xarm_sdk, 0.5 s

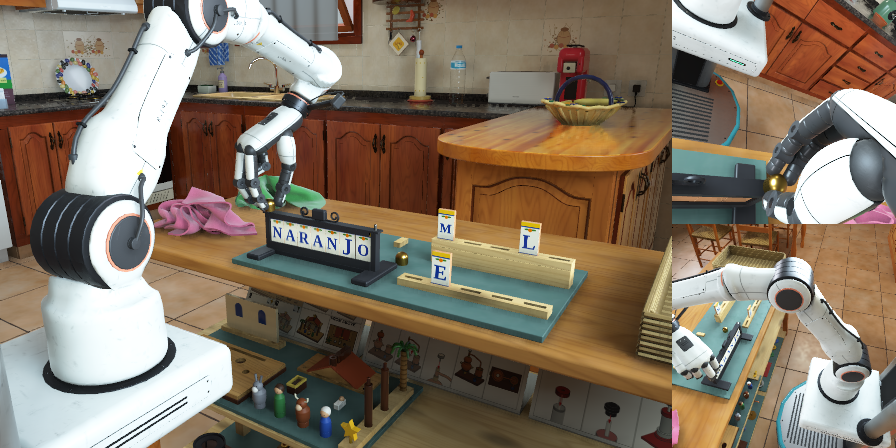R 544 122 129, 0 0 -100, -90 44 0, 16, tips 22 46 177, 34 83 178, 9 83 177, -14 61 79, -31 60 72. Camera -351 -650 425, 79 54 -29, 56 -83 -1
arm.set_servo_cartesian([544.2, 122.3, 129.1, -179.9, 0.1, -116.2])
arm.set_gripper_position(97)
arm.move_thumb(21.7, 46.0, 176.6)
arm.move_index(33.7, 82.8, 178.0)
arm.move_middle(8.8, 82.7, 177.5)
arm.move_ring(-14.3, 60.6, 79.3)
arm.move_little(-31.2, 59.9, 72.2)

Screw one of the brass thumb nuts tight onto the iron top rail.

arm.set_servo_cartesian([544.0, 122.6, 129.2, -180.0, 0.3, -107.6])
arm.set_gripper_position(138)
arm.move_thumb(21.7, 43.0, 176.5)
arm.move_index(34.2, 85.7, 177.9)
arm.move_middle(8.9, 85.7, 177.6)
arm.move_ring(-14.7, 60.6, 79.1)
arm.move_little(-30.7, 59.8, 72.3)
